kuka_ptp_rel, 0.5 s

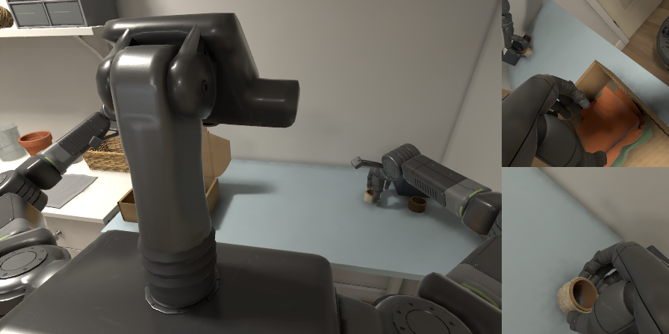R joints 91 49 -85 74 64 -51 33, 683 -332 29, 7 0 -100, 100 0 7, 41, tips 15 18 124, 21 74 125, 4 74 125, -13 69 122, -28 71 110. L joints 89 57 -62 79 115 -93 -77, 522 308 131, 14 0 -99, 18 98 2, 60, tips 15 -9 124, 21 -84 125, 4 -84 125, -12 -84 122, -27 -87 109. Torso joints 190. Base. Camera -105 -104 567, 84 19 -50, 19 -98 -4

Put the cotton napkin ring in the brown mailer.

R: PTP_REL {A1 3.39, A2 0.33, A3 2.08, A4 1.92, A5 2.63, A6 -4.75, A7 -2.13}
R: GRIP(21.1)
R: SET_thumb({thumb_x 0.3, thumb_y 2.9, thumb_z -0.4})
R: SET_index({index_x 0.2, index_y -5.0, index_z -0.9})
R: SET_middle({middle_x 0.0, middle_y -4.9, middle_z -0.9})
R: SET_ring({ring_x 0.0, ring_y -3.2, ring_z 0.0})
R: SET_little({little_x 0.0, little_y -3.4, little_z 0.0})
L: GRIP(59.9)
